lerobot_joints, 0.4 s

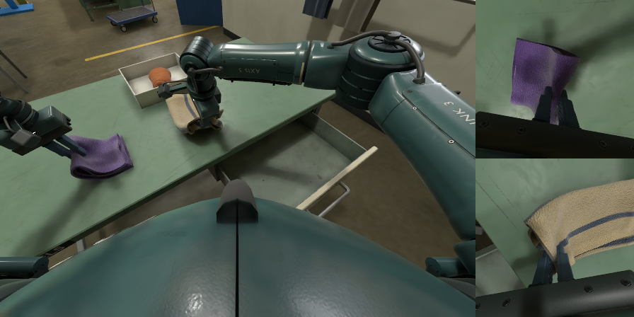R joints 90 -1 -97 71 -98 74 -42, 515 99 887, 22 11 -97, 87 43 25, 9. L joints 91 87 -97 107 95 -77 -128, 391 425 886, 8 -14 -99, -55 82 -16, 12. Torso joints 347. Base. Head 0 54. Camera 102 0 1265, 58 0 -81, 0 -100 0
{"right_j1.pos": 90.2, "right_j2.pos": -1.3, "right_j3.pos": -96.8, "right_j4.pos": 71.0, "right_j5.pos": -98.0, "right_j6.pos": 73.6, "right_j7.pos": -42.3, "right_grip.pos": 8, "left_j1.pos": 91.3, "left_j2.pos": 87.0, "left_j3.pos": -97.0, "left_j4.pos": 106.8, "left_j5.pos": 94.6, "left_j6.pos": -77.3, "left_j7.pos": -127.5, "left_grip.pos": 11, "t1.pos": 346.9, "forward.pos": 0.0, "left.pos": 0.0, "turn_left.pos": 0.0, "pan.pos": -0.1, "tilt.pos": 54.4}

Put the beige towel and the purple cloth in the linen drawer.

{"right_j1.pos": 91.1, "right_j2.pos": -1.4, "right_j3.pos": -96.3, "right_j4.pos": 70.9, "right_j5.pos": -97.7, "right_j6.pos": 74.2, "right_j7.pos": -42.4, "right_grip.pos": 4, "left_j1.pos": 91.8, "left_j2.pos": 86.5, "left_j3.pos": -96.4, "left_j4.pos": 106.8, "left_j5.pos": 94.6, "left_j6.pos": -78.8, "left_j7.pos": -127.3, "left_grip.pos": 6, "t1.pos": 347.3, "forward.pos": 0.1, "left.pos": -0.1, "turn_left.pos": 0.0, "pan.pos": -0.1, "tilt.pos": 54.4}
